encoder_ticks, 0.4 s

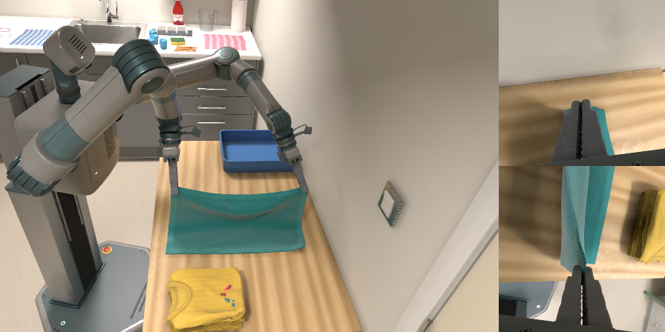R joints 139 -6 -120 127 -61 61 90, 379 -25 964, 14 -34 -93, 25 -90 37, 3. L joints 109 27 -117 84 91 -42 77, 814 102 961, 50 -28 -82, 17 -90 41, 3. Torso joints 631. Base. Camera 704 -914 1798, -7 79 -61, 98 16 8
3628,1981,679,3498,1357,2741,3066,3,3285,2351,713,3003,3087,1565,2921,3,631,0,0,2048

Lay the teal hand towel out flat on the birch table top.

3595,1905,681,3458,1352,2726,3106,5,3264,2402,699,3039,3057,1599,2913,2,631,0,0,2048
